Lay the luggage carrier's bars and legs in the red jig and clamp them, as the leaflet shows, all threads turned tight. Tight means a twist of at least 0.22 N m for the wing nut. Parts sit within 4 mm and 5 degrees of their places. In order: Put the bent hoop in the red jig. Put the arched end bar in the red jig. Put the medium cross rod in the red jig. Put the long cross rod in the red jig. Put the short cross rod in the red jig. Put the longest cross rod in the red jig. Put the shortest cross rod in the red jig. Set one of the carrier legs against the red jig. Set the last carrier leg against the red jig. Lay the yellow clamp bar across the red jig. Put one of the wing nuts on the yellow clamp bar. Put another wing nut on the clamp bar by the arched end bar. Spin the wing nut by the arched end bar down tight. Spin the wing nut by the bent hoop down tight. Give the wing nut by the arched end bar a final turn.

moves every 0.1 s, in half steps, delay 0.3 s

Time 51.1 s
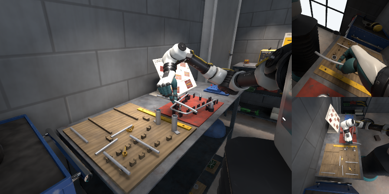C521 R529564405526593472438494422000t516537625i516556626m507545563r490543556l478542551e601551423

B475457509
B475457510
B474456510
B474457510
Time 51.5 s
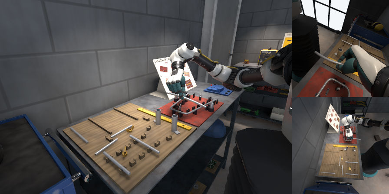C521 R541564415526593473440494420000t516537625i516556626m507545563r490543556l478542551e613551436

B474457510
B474456510
B475457509
B476458509
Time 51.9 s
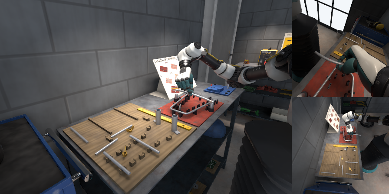C521 R554564427527593474443493418000t516537625i516556626m507545563r490543556l478542551e625551449

B476459509
B477461509
B478463508
B479465508
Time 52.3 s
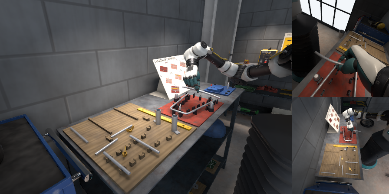C521 R568564440528593475445493417000t516537625i516556626m507545563r490543556l478542551e637551463

B480466508
B482468507
B483471506
B484473506
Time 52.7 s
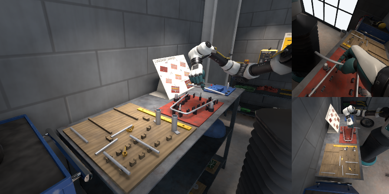C521 R579564451528593475447494415000t516537625i516556626m507545563r490543556l478542551e647551476

B486476506
B488479505
B489482504
B491485503
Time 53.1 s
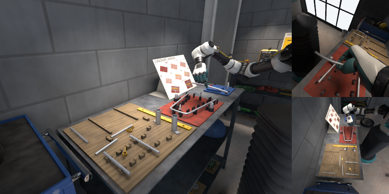C521 R587564459529593476449494414000t516537625i516556626m507545563r490543556l478542551e655551486

B493489502
B495492502
B497495501
hold
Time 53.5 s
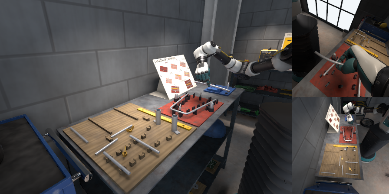C521 R592564464529593476450493414000t516537625i516556626m507545563r490543556l478542551e660551492

hold
hold
R497512528496506496500
R493530558494514490500
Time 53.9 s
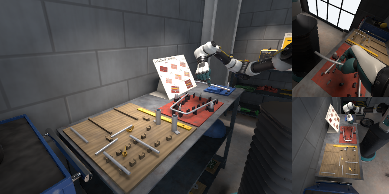C521 R593564466529593476450493414000t516537625i516556626m507545563r490543556l478542551e662551494

R490544577491518486500
R488544577491518486500
R489544573491518488500
R491540564492516490500
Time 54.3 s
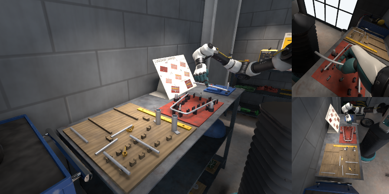C521 R592568473531591472445493417000t516537625i516556626m507545563r490543556l478542551e662552494

R496526540496510494500
R499510516498504498500
hold
hold
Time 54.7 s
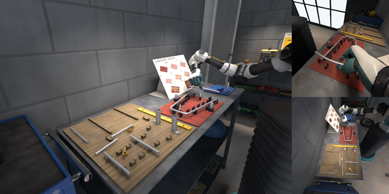C521 R589577486534586462435492424000t516537625i516556626m507545563r490543556l478542551e657555492

hold
hold
R500512500502502500500
R500528502
R502540504502504500500
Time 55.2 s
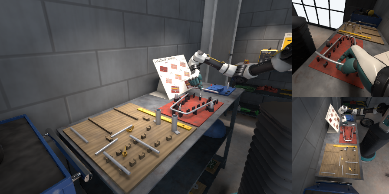C521 R589578487534586461434492425000t516537625i516556626m507545563r490543556l478542551e656556491

R502538502
R502524500
R502508498
R502502498
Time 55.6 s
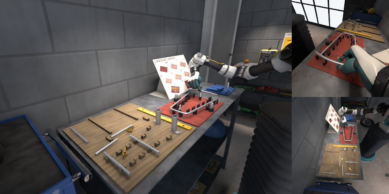C521 R589583488534586461433493426000t516537625i516556626m507545563r490543556l478542551e656558490

R502508498
R502512498
R502512498t502509497i501491497
R502506498t500503499i500497499
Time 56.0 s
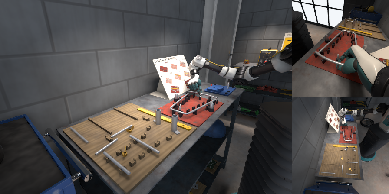C521 R589587489533586462433493426000t516537625i516556626m507545563r490543556l478542551e657559490

Rt500499500i500501500
Rt500497500i500503500
Rt500495500i500505500
Rt500495500i499505500m500498503r500498504l500498504
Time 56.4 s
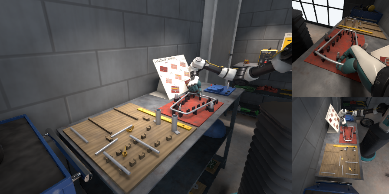C521 R589590489533586462433493426000t516536625i516557626m507545563r490543556l478542551e657560489

Rt500497500m500499503l500499503
Ri499501500m500499507r500498507l501498506
Rm500501505r500500504l500500503
Rm500500504r500500503l500500503
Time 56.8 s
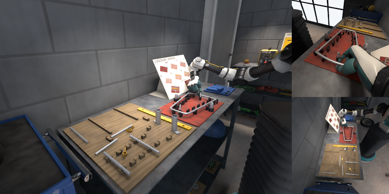C521 R589590489533586462433493426006t515532625i516561626m507545564r490543556l478541551e656560489

Rm500500502r500500502l500500502
Rm500500502r500500502
Rt500501500m500500502r500500502
Rm500500502r500500502l501500501
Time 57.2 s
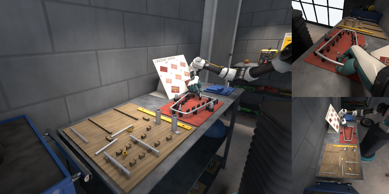C521 R589590489533586462433493426008t515531625i515563626m507544570r490541563l478540557e656560489

R500486498m499500502
R498468502r500499501
R496446504m500500502l500499501
R496432504m500500501
R498438500
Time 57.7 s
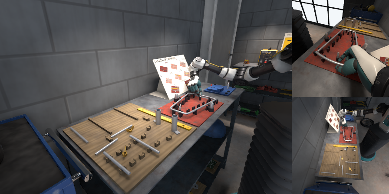C521 R589589489533586461433493426007t516532625i515563626m506544573r490541565l479540559e656560489

R500464498
hold
R502496498
hold
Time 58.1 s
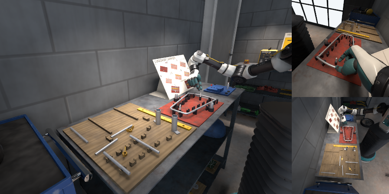C521 R588578490533586462433493426006t515532625i515562626m506544574r490540566l479539560e655556491

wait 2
B502502504
B508510514
B518522528
B526534542
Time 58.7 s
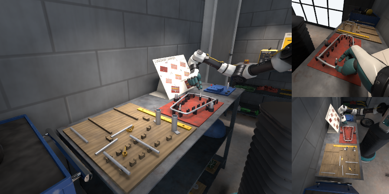C521 R588577490533586462433493426006t515532625i515562626m506544574r490540566l479539560e655556491

B533544554
B536549561
B537550563
B536549561
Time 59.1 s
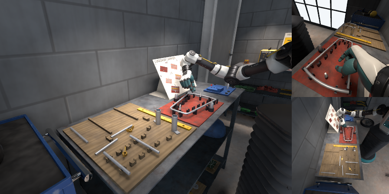C521 R568577474536586464440493421006t515532625i515562626m506544574r490540566l479539560e638556484

B532543555
B526535545
B519524532
B509511515
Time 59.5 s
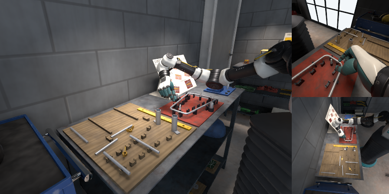C521 R536577442542586471453493412006t515532625i515562626m506544574r490540566l479539560e601556460

hold
hold
R504496500500502500500
R498496490
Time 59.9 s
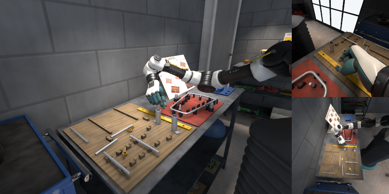C521 R519577420545586475462494408006t515532625i515562626m506544574r490540566l479539560e582555445

hold
hold
hold
hold
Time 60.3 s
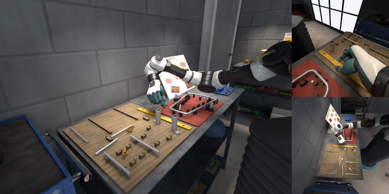C521 R520577422544586475461493408006t515532625i515562626m506544574r490540566l479539560e582556445

R493466482500502500500t500497500i500503500
R480438461500504500500
R461442432502508500500
R450472414502510498500
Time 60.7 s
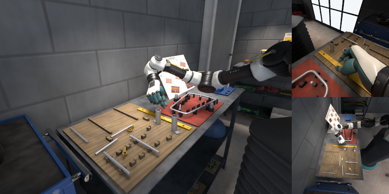C521 R520577421545586475461493408006t515532625i515562626m506544574r490540566l479539560e582556445

R443492405502512496500
R443496405502512498500
R443498405502512498500
R443502405500512498500
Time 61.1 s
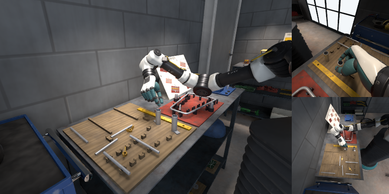C521 R512569408544586473456495410011t515529625i515565626m506544574r490540566l479539560e574558439

R443504403500512498500
R443506403502512500500
R443508403502514500500
R443512405502514500500
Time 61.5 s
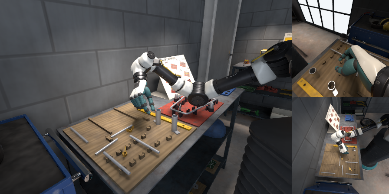C521 R500570390544585470449496414011t515529625i515565626m506544574r490540566l479539560e563564422

R446516406502512498500
R446518406502512498500
R443518405502512500500
R444520407502512500500
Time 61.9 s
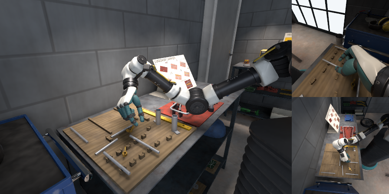C521 R490572373542584467442497419011t515529625i515565626m506544574r490540566l479539560e554565403

R446520408502512500500
R450520414502512500500
R467512443
R485504473500504502500
